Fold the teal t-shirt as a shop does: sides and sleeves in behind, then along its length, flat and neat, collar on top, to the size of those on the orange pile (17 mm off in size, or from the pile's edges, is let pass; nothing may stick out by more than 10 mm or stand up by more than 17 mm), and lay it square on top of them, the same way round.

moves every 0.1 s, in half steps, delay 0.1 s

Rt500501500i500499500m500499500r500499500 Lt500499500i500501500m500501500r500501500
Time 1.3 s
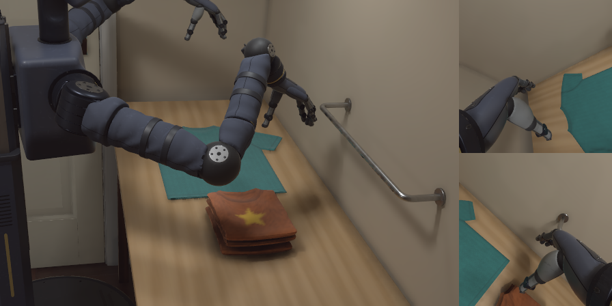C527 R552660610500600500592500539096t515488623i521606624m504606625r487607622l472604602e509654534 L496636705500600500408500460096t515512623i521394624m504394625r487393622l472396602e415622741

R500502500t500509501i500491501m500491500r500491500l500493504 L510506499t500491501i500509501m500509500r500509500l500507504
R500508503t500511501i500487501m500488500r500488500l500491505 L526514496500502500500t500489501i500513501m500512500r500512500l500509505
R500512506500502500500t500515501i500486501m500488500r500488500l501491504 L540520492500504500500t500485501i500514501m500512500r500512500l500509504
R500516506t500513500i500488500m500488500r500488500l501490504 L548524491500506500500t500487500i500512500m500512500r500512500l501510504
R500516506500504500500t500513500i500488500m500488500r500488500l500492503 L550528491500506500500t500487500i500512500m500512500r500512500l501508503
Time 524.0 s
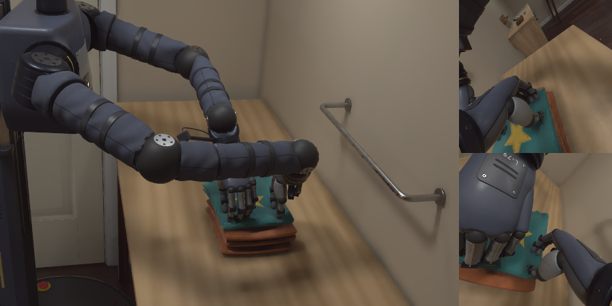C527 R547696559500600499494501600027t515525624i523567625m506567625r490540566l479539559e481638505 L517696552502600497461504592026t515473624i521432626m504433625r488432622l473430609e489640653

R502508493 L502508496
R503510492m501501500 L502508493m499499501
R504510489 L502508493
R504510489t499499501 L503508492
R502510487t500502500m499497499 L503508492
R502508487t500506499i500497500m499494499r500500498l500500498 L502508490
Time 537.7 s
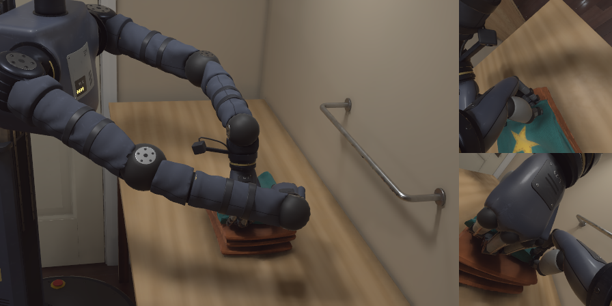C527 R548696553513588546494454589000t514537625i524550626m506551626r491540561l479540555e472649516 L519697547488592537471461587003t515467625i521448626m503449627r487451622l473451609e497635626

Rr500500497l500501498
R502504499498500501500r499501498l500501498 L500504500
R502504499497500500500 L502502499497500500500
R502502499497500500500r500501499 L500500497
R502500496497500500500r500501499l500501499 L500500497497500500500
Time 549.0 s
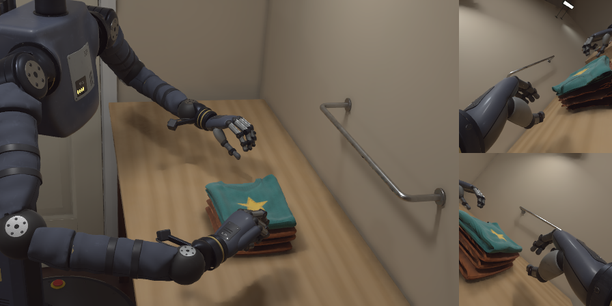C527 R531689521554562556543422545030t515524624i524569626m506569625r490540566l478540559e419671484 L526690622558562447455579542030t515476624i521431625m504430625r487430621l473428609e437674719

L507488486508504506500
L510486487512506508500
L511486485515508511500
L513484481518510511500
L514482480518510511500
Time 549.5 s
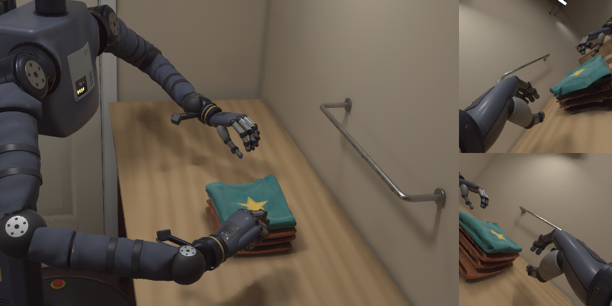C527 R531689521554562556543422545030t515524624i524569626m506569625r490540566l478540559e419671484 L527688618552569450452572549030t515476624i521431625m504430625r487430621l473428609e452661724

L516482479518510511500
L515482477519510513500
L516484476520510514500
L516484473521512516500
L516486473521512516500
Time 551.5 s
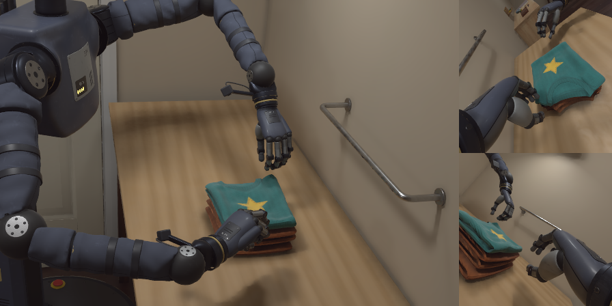C527 R531689521554562556543422545030t515524624i524569626m506569625r490540566l478540559e419671484 L541684596500600502463498593030t515476624i521431625m504430625r487430621l473428609e499603682

L502498499500500500500
hold
L500500500
L498504501
L498508501
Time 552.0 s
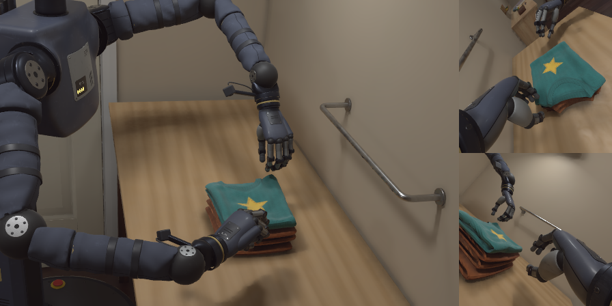C527 R531689521554562556543422545030t515524624i524569626m506569625r490540566l478540559e419671484 L541684595499600503464496593030t515476624i521431625m504430625r487430621l473428609e499603681

L500510500
L500510500499502498500
L499512498
L498512501
L498512501
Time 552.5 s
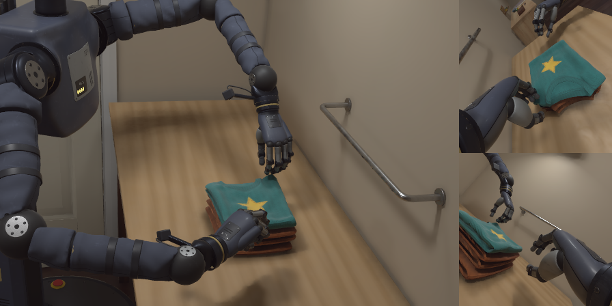C527 R531689521554562556543422545030t515524624i524569626m506569625r490540566l478540559e419671484 L541686595499600503464497593030t515476624i521431625m504430625r487430621l473428609e499605681

L500510500
L500510500
L500512500
L500512500
L500510500
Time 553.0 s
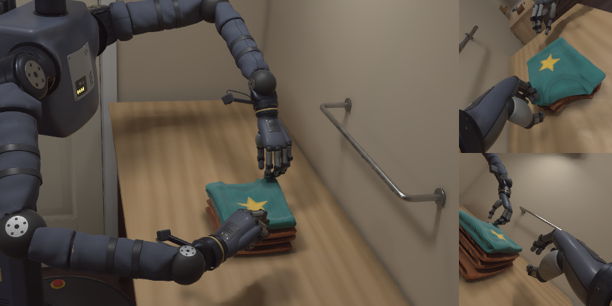C527 R531689521554562556543422545030t515524624i524569626m506569625r490540566l478540559e419671484 L541689595499600503464497593030t515476624i521431625m504430625r487430621l473428609e500607680

L500508500
L500508500
L500508500
L500510500
L500510500
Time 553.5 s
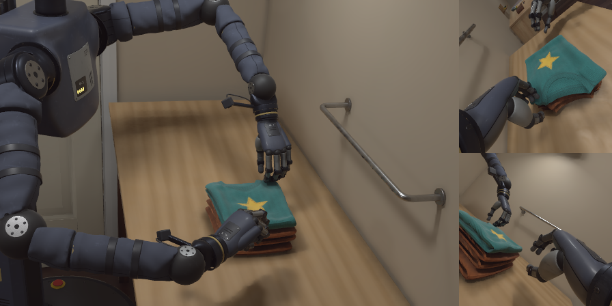C527 R531689521554562556543422545030t515524624i524569626m506569625r490540566l478540559e419671484 L541692595499600503465497593030t515476624i521431625m504430625r487430621l473428609e500608680

L500510500
L500508500
L498508501
L498508501e502498493
L500510500
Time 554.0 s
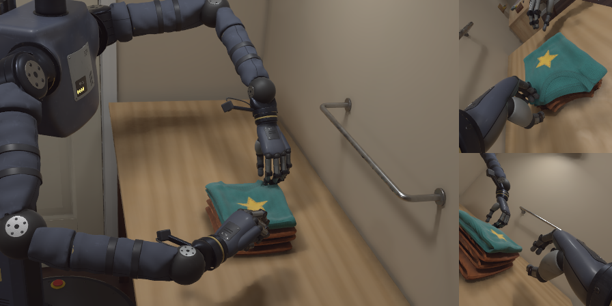C527 R531689521554562556543422545030t515524624i524569626m506569625r490540566l478540559e419671484 L541694595499600503465497593030t515476624i521431625m504431625r487430621l473428609e501610679

L500510500
L500510500
L501508502
hold
hold
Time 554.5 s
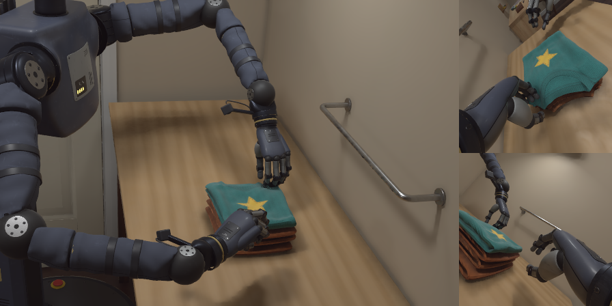C527 R531689521554562556543422545030t515524624i524569626m506569625r490540566l478540559e419671484 L541696595499600502464497593030t515476624i521431625m504431625r487430621l473428609e501610679

L498506501i501499501
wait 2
L500504503
L500502503i500498500
L498500501
L498498501m499500500
L500496500
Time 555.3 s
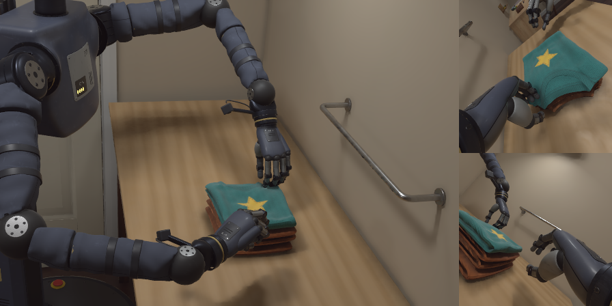C527 R531689521554562557543422545030t515524624i524569626m506569625r490540566l478540559e419671484 L541696595499600502464498593030t515476624i521431625m504431625r487430621l473428609e501610679

L500494500
L500490500
L500486500
L500482500m501500500
L500478500i500501500
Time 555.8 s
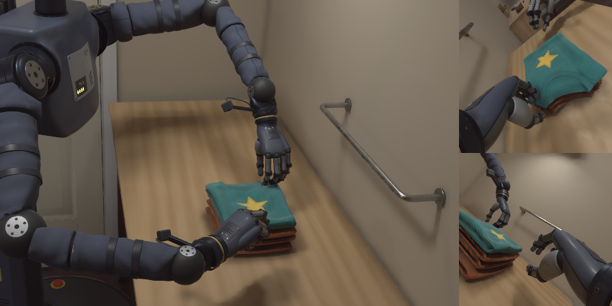C527 R531689521554562557543422545030t515524624i524569626m506569625r490540566l478540559e419671484 L541694595499600503465497593030t515476624i521430625m503431625r487430621l473428609e500609679

L500476500
L500476500
L500478500
L500478500
L498480501
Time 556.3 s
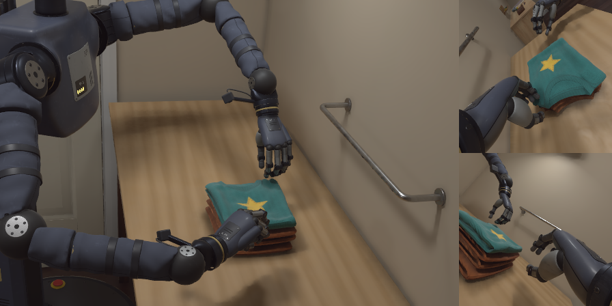C527 R531689521554562556543422545030t515524624i524569626m506569625r490540566l478540559e419671484 L541688595499600503464497593030t515476624i521431625m504431625r487430621l473428609e500606681

L498484501e497484497
L500492500e499488496
Le500496497
hold
L500500500
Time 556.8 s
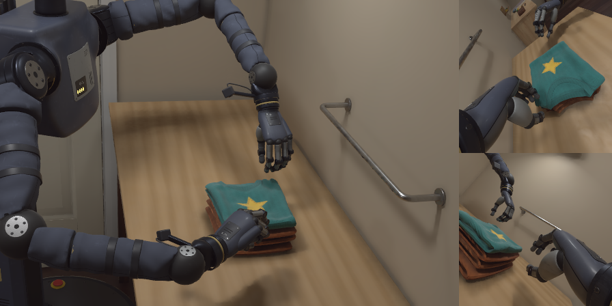C527 R531689521554562556543422545030t515524624i524569626m506569625r490540566l478540559e419670484 L541684595499600503464497593030t515476624i521431625m504431625r487430621l473428609e499603681

L499498498500498500500
L492496497500492497500e497488500
L485492495499486496500e495474497
L479492494498482494500e492466497
L475490492496480493500e492466494
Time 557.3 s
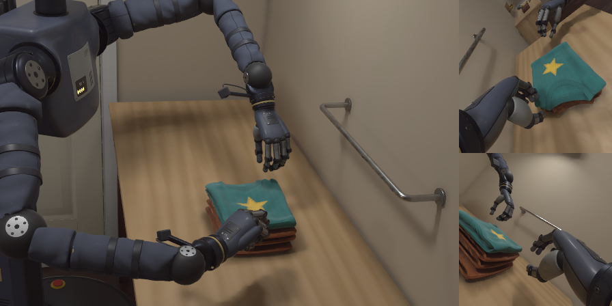C527 R531689521554562557543422545030t515524624i524569626m506569625r490540566l478540559e419671484 L539683594501600502458498591030t515476624i521431625m504431625r487430621l473428609e499601680

L471492491496478493500e493476498
L470492489495476491500e497498508
L470492489495474491500e502522517
L470492489494472490500
L467492486494470490500
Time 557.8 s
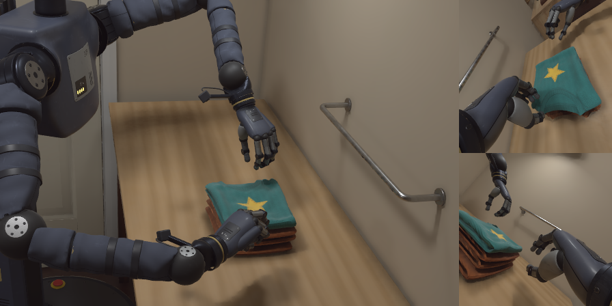C527 R531689521554562557543422545030t515524624i524569626m506569625r490540566l478540559e419671484 L531681591509600499439506579030t515476624i521431625m504431625r487430621l473428609e497598682

L464494486494468490500
L463496484494468490500
L462498483494468490500
L462500483495468488500
L460502484494468487500
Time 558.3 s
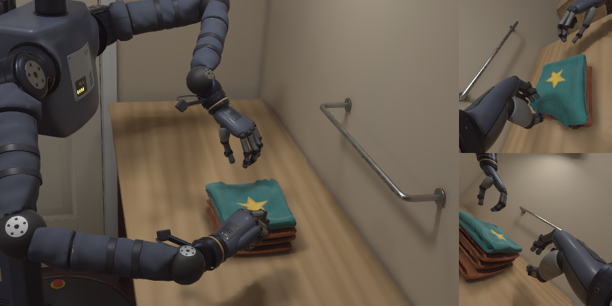C527 R531689521554562556543422545030t515524624i524569626m506569625r490540566l478540559e419671484 L522680587520598498420517558030t515476624i521431625m504431625r487430621l473428609e500605679

L459504483494466487500e515518432
L459506483494466490500
L460508481495468488500
L462510483495468488500
L463512484495468488500
